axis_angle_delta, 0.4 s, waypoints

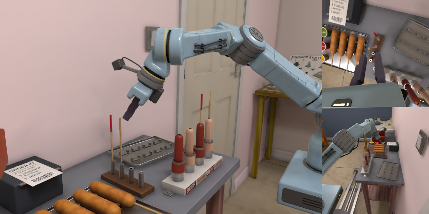R 492 553 194, 46 22 -86, 44 -90 0, 20. Base. Camera 36 1100 386, 54 -81 -24, -83 -56 1

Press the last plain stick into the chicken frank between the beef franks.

position: 1.6 1.0 -3.1; rotation: -0.13 -0.61 0.78 0.6
base: 0.0 0.0 0.0
